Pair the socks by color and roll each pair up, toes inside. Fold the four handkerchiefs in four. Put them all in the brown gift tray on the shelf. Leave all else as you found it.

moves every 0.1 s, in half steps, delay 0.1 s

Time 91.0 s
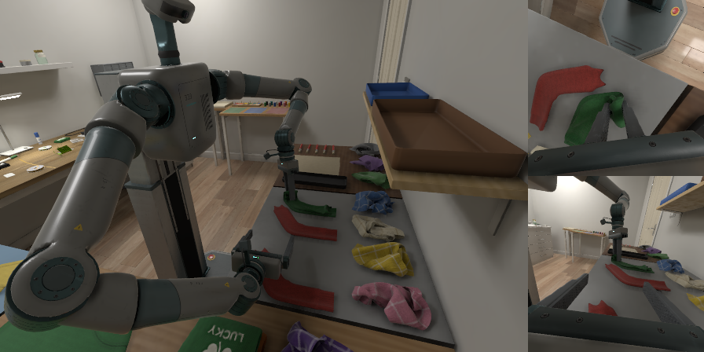C527 R499636408529521594596500471127e415575315 L523652484507597477472524593027e543551573

L498498502502500500500
L498498500502500500494
L500496498504500502500
L500496498508500501497
L500496498512500503500
L500496498516500505500
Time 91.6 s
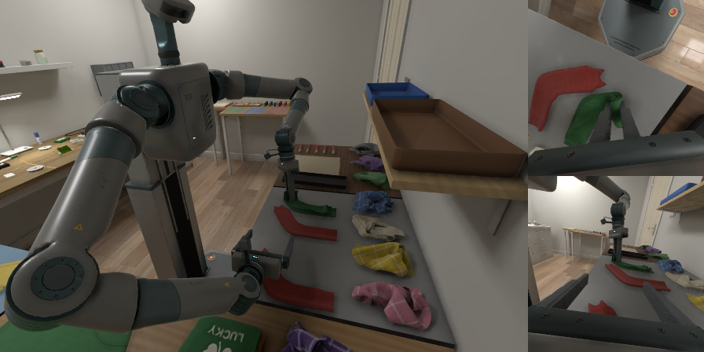C527 R499636408529521594596500471127e415575315 L523651484506598481472520594019e545550570

L500496500521500507500
L500494500527500508500
L498492500531500508500
L498492500533500510500
L498492500535500510500
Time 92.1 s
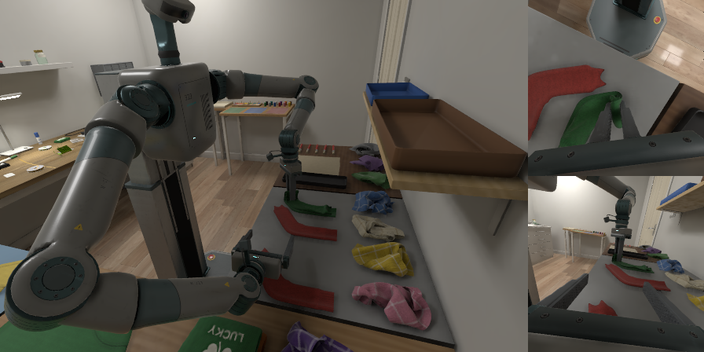C527 R499636408529521594596500471127e415575315 L523650484501600496471504596019e549547558

L500492500535500510500
L498492500535500510500
L500492500535500510500
L500492500535500512500e507490407
L500494500535500512500e504498412
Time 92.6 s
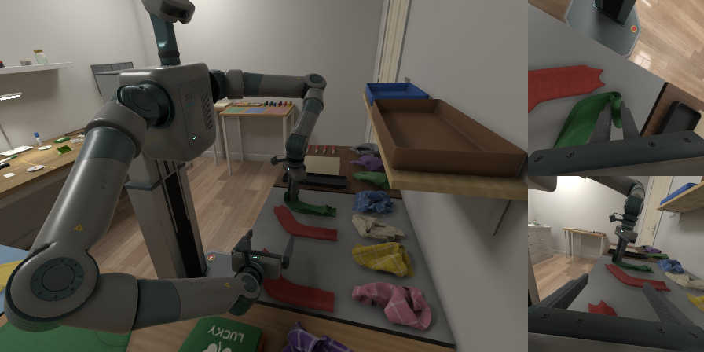C527 R499636408529521594596500471127e415575315 L524649483493596525472474592019e554543535

L500492498535500510500
L498492498535500510500
L500492498535500510500
L500494500533500510500
L500494498533500510500
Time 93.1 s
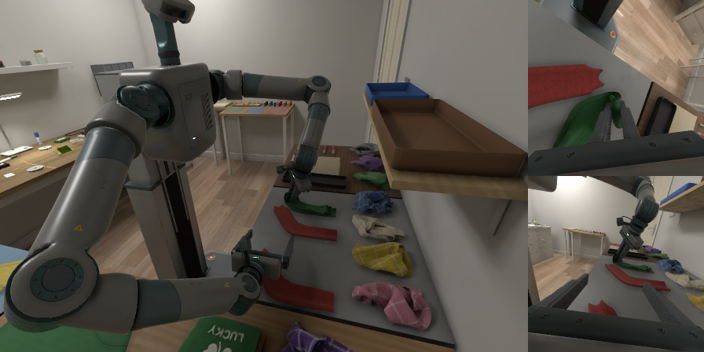C527 R498636408529521594596500471127e415575315 L524648483485585550475448582018e553545517

L500494498533500510500
L500494496535500510500
L500496498535500510500
L500496496533502508500
L500498498531500508500
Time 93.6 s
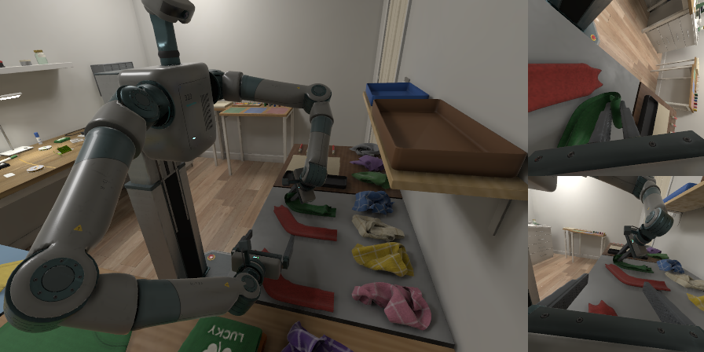C527 R499636408529521594596500471127e415575315 L524647482479568570480427565018e549552501

L500498498523500506500
L500498498516500505500
hold
hold
hold
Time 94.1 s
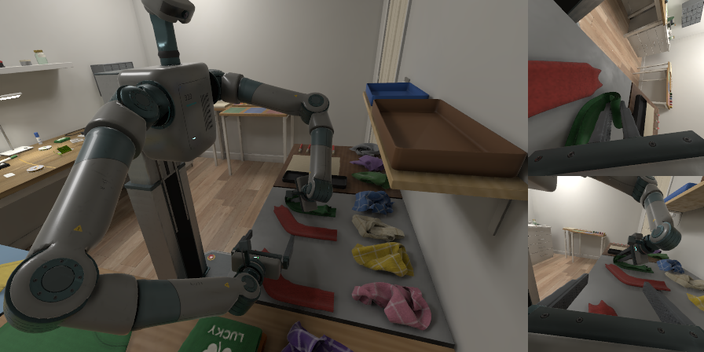C527 R499636408529521594596500471127e415575315 L524646481476556579483417553018e546556494

hold
hold
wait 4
L498498502500500500505
L500496502
L500494500500500500504
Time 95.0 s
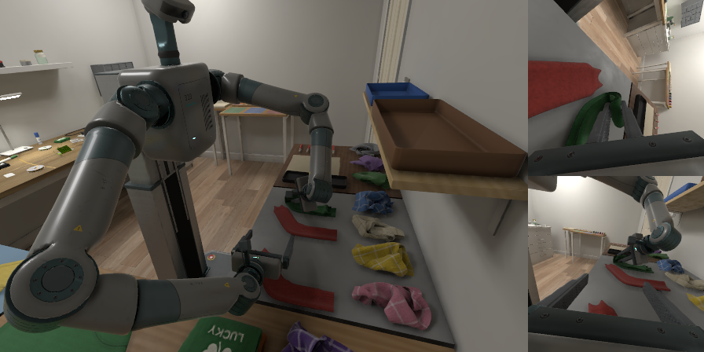C527 R499636408529521594596500471127e415575315 L524646481476556579484417553023e546556494

L500494498
L500494496
L501494490498500500500
L505494486
L507496481496500500500
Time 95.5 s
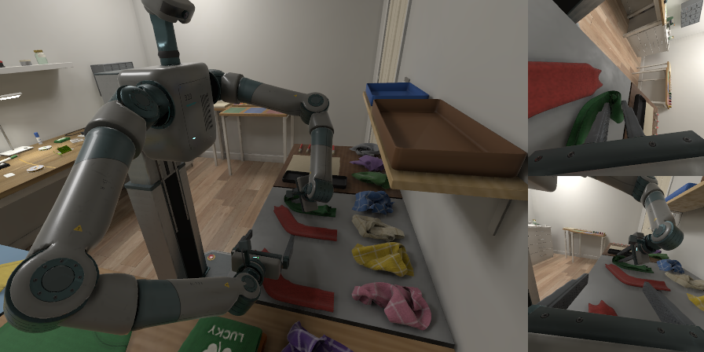C527 R499636408529521594596500471127e415575315 L525645479476556579484417554028e546556493

L507496479496500498503
L506494477494500498500
L505492480492500497504
L505488484484500495500
L503484490477498492507
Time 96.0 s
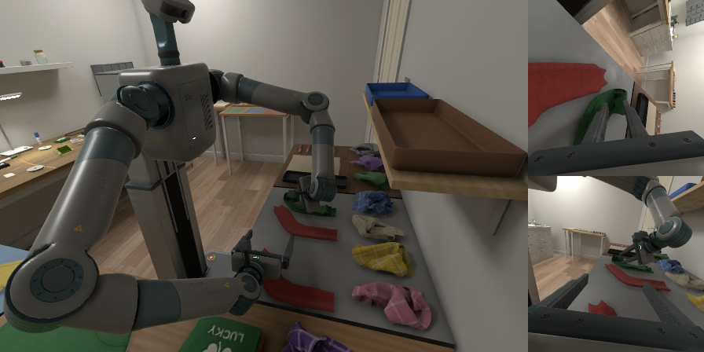C527 R499636408529521594596500471127e415575315 L526644474477561576482421559035e546554492

L502478494469496490500
L500474496465496488506e526442560
L498472498461496489500
L498472498461496489505
L498478502461496489500
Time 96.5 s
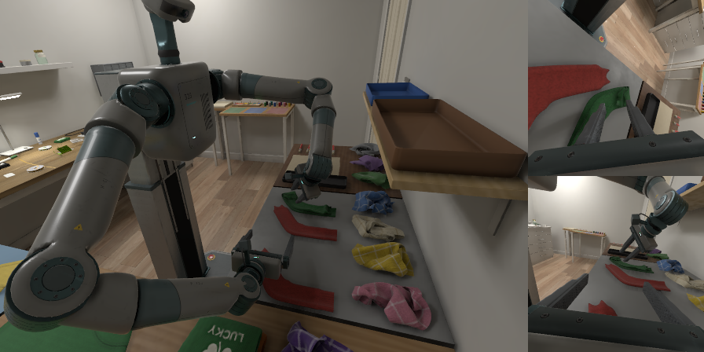C527 R498636408529521594596500471127e415575315 L527639472482580557475441576053e552541507

L498484504461498489503
L499490508461498487500
L497496510461498487504
L495498512461498487500
L495502512461498489503
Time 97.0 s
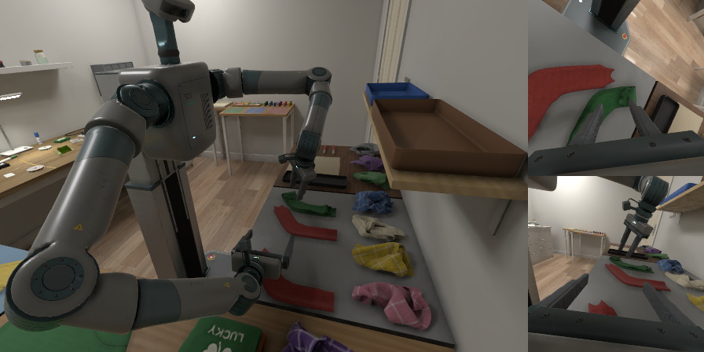C527 R499636408529521594596500471127e415575315 L526637474491595530469469590060e554535527

L495502512463498489500
L497502512463498487503
L495502512463498487500e489508593
L495502512461498487503e483514597
L495502512463498489500
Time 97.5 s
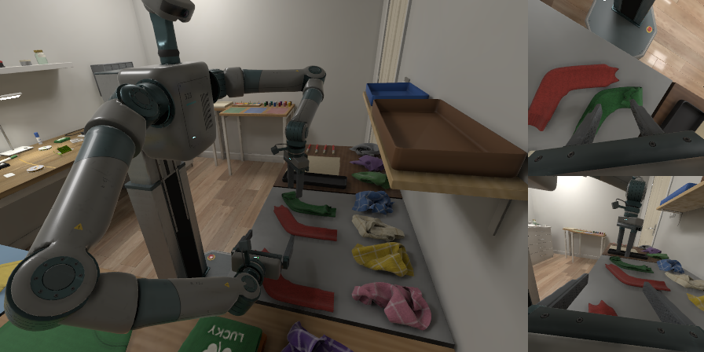C527 R498636408529521594596500471127e415574315 L526638476500600501466499594069e553536548

L495500512465498488500
L497498508471498490500
L496498506479498493500
L498498504488500497500
L498500502494500498500
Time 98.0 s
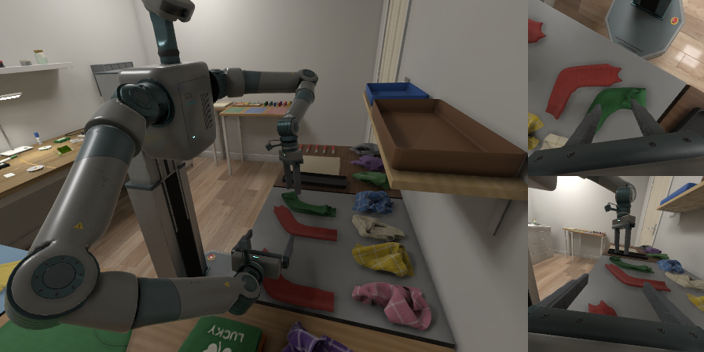C527 R498636408529521594596500471127e415574315 L525638478507598481465520592069e548541564

hold
hold
hold
L498500506
L497502512500502500490
L494508523
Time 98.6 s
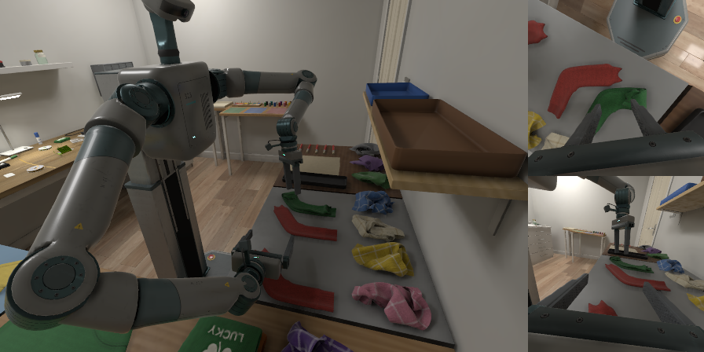C527 R499636408529521594596500471127e415574315 L525638478507598480466521592059e547542566

L492510533502504500490
L489514539502504500500
L489514543502506500490
L487516543
L489516543500504500493e485498539
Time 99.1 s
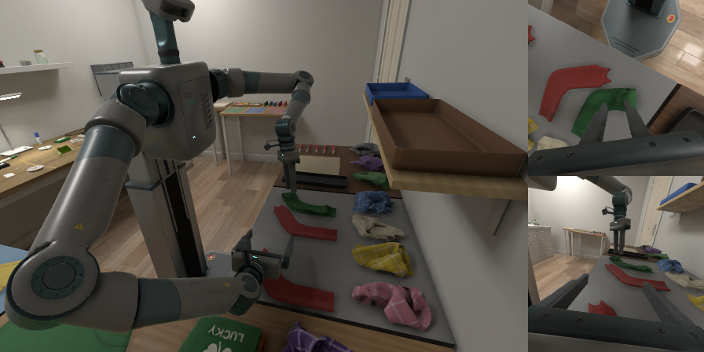C527 R499636408529521594596500471127e415574315 L523641486507598481469520593039e544543573

L489516539500504500500e486498533
L490516535502504500500e488504525
L494518525502504500500
L495522516
L499524508
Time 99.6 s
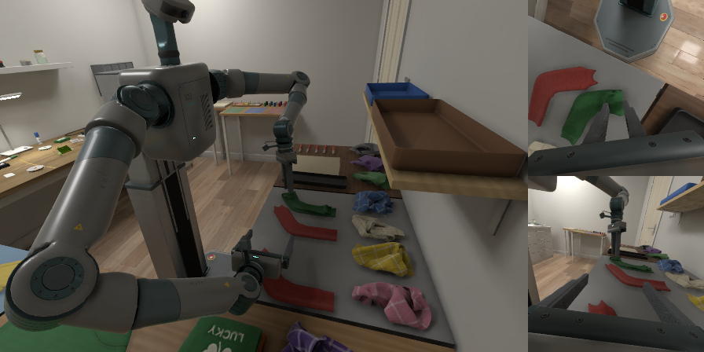C527 R499636408529521594596500471127e415575315 L522646493506598482471519594032e541545579

L498524504502500500500
L498524500
L498522500
L498518500
L500510502500500500500
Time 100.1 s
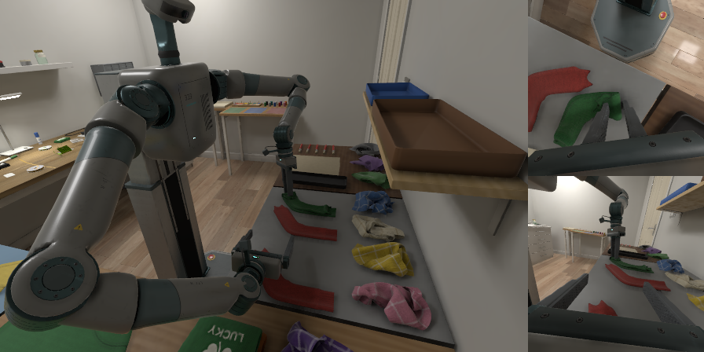C527 R499636408529521594596500471127e415575315 L522651493506598483471518594032e541548578

hold
hold
L498500500
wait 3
L498500502
L498500502504500502500
L498502502508500503500
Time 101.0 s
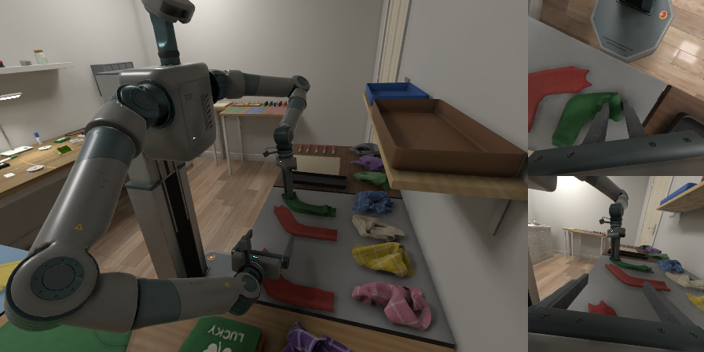C527 R499636408529521594596500471127e415575315 L522652493505598483471518594032e542549577

L498504500510500503500
L498504500510500503500
hold
L498498502500500500500
L498500502496500498500
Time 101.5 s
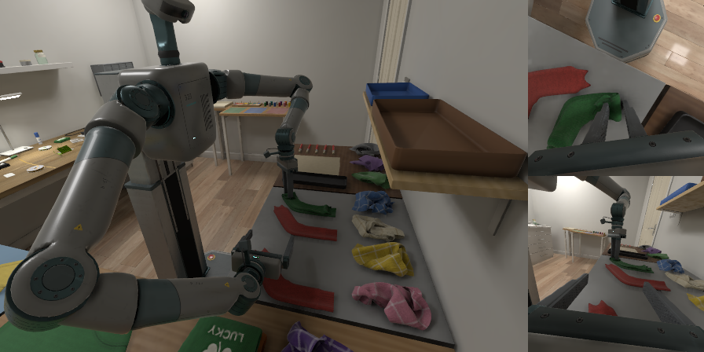C527 R499636408529521594596500471127e415575315 L522652493503599489471512595032e544548573

hold
hold
hold
hold
L500500502500500500496
L500500500498500500500
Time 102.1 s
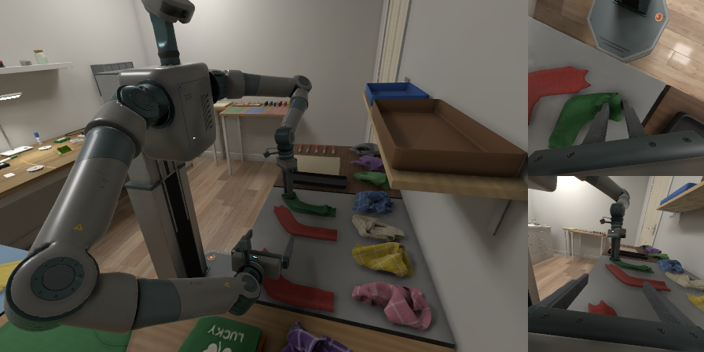C527 R499636408529521594596500471127e415575315 L521652493504599487471514595028e543548574

L500500500496500500497
L500500498496500498500
L500500498496500498495
L500502498496500498500
L500502498496500498497
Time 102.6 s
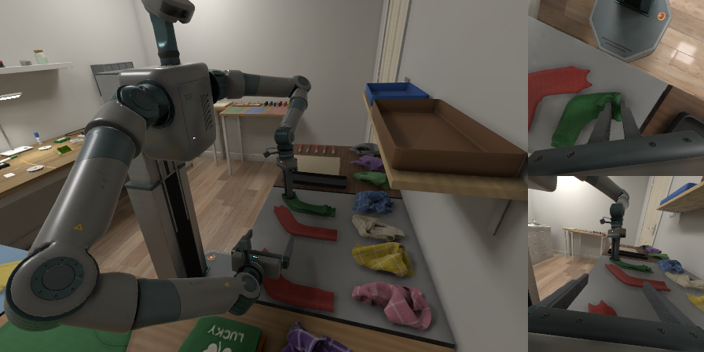C527 R499636408529521594596500471127e415575315 L522652492505599484471517594020e542549576

L500500498500500500500
L500500498506500502497
L500500496514500505500
L500500496521500507496
L500498496525500508500
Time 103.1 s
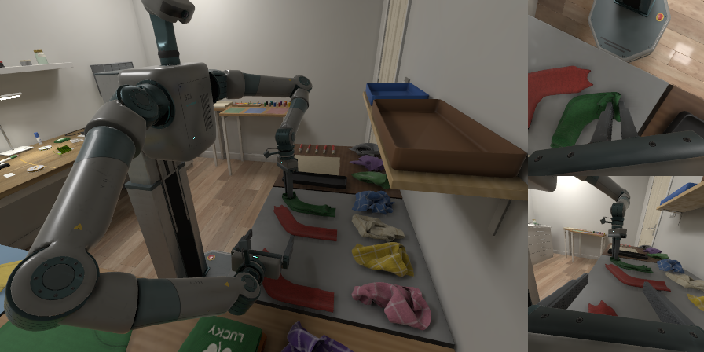C527 R499636408529521594596500471127e415575315 L522652491503599490471511595012e545548570

L502500498525500506497
L500500498523500506500
L500500498520500505500
hold
L500500500506500502500
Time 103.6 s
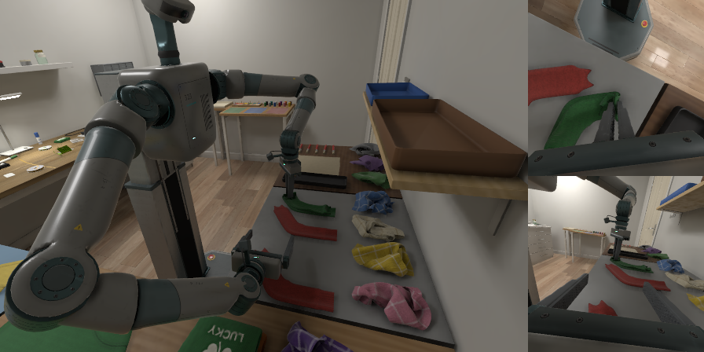C527 R499636408529521594596500471127e415575315 L522652490498600506471494596008e550546557

hold
L498500502500500500505
L498502502
L498502502500500500497
hold
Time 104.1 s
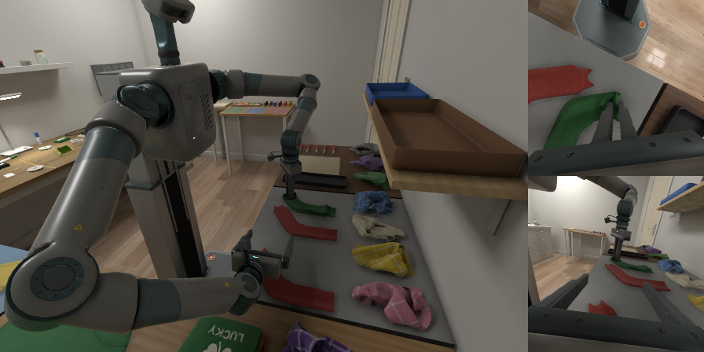C527 R498636408529521594596500471127e415575315 L522652490498600506471494596010e550545557

hold
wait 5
L498500502500500500497
L498500502500500500508
hold
hold
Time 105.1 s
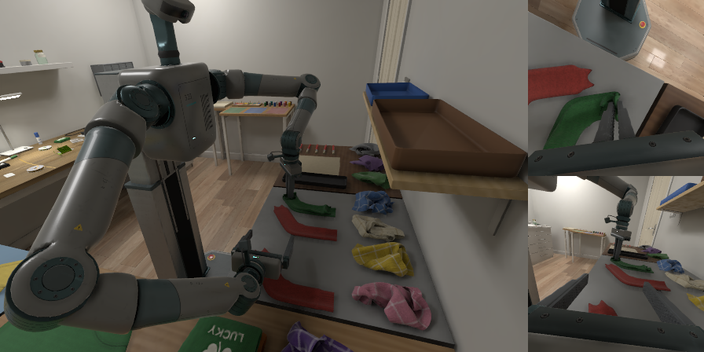C527 R499636408529521594596500471127e415575315 L522651490498600506471493595009e550545557

L498502502500500500497
hold
hold
L498500504500500500503
L498500504500500500497
L498500502500500500497
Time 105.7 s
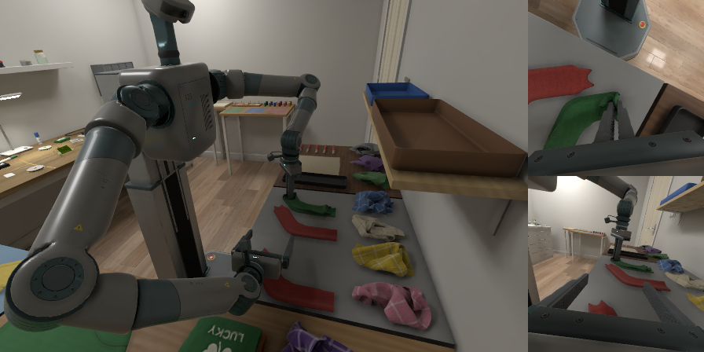C527 R499636408529521594596500471127e415575315 L522652490498600506471493595005e550545557

hold
L498498502502500502500
L500492500504500502500
L500480498510500503506
L500470496516500505500e515468451
L501466492523500506500e517466435
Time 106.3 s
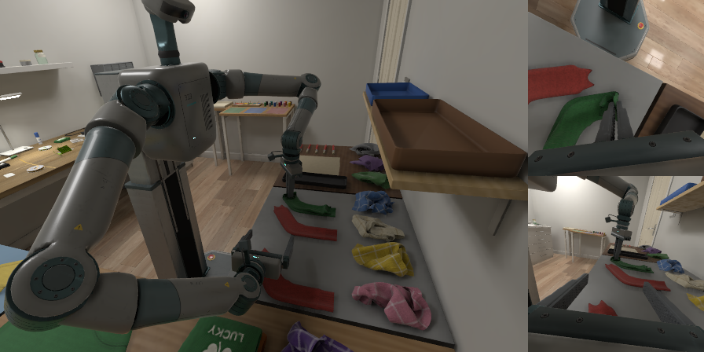C527 R499636408529521594596500471127e415575315 L522650490497599510471489595006e551543553

L503466488527500506500
L503470486529500508500
L505472484531502510500
L505478482533502510500
L507482479533500510500
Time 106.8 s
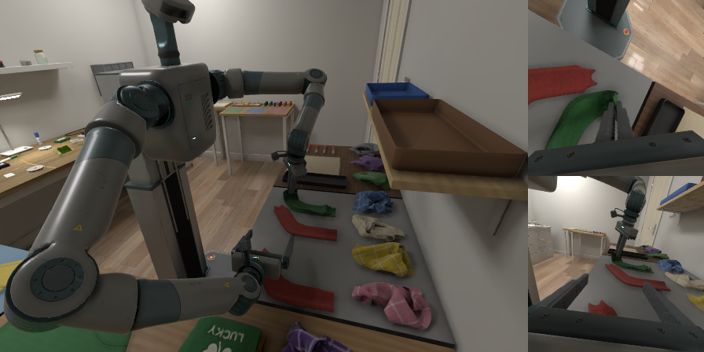C527 R499636408529521594596500471127e415575315 L523644487491596528472470591006e554538539

L506488475533500510500
L506494473533500510500
L506500471533500508500
L508502471531500508500
L508506473527500506500
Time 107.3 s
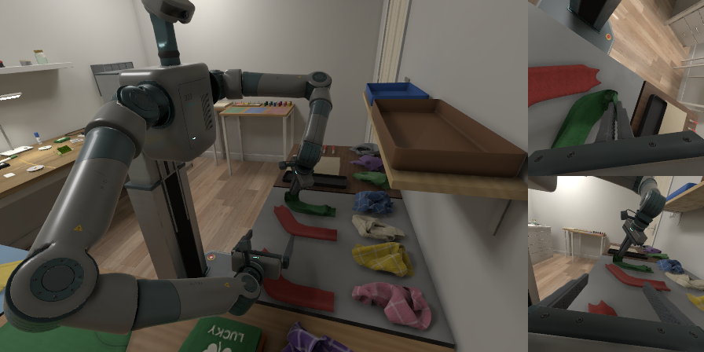C527 R499636408529521594596500471127e415575315 L525642481484583554476444579006e553542513

L506508477523502506500
L505512482516502505500
L503512486512500503500
L503514488510500501500
L503514488510500503500
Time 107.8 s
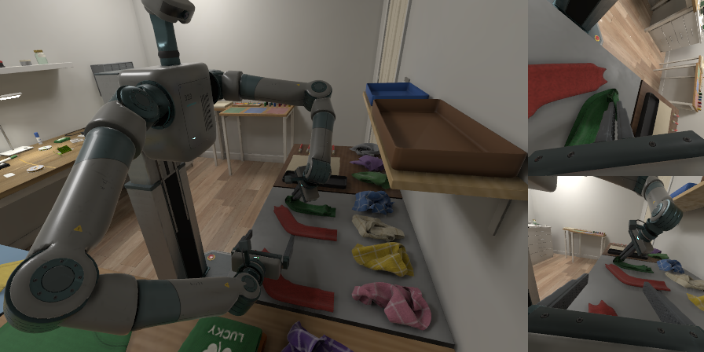C527 R499636408529521594596500471127e415575315 L527644476480574565479432571006e550547503

L503514488510500503500
L503512486510500503500
L501510490508500501500
L500508494
L500504498502500500500
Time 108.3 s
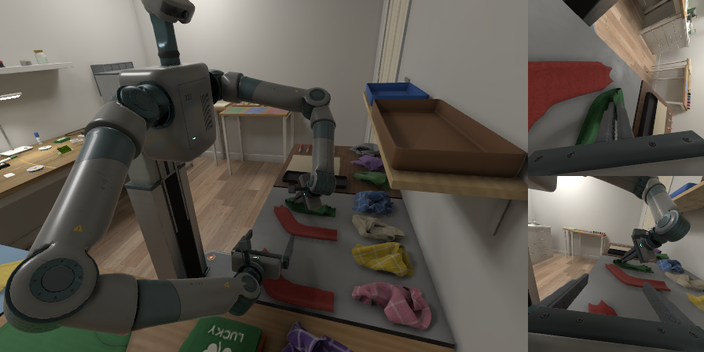C527 R499636408529521594596500471127e415575315 L527647472478567571481426564006e547553494

hold
hold
hold
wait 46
L500498502494500498510
L502500500488500497507
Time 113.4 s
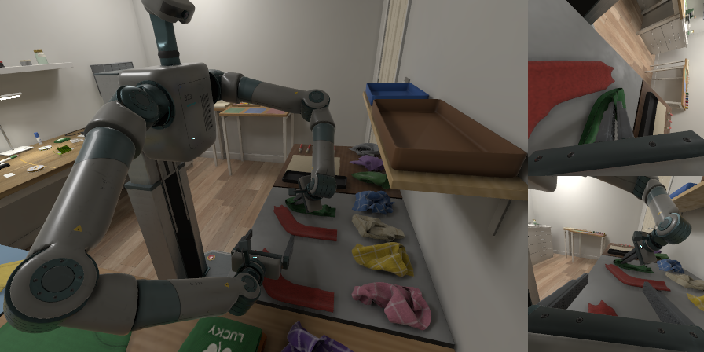C527 R499636408529521594596500471127e415575315 L528647472478567571481426565011e547553494

L502500498475500492500
L502500496467500490508e522460553
L502498494461500489500
L503500492459500489511
L503500488457500487500
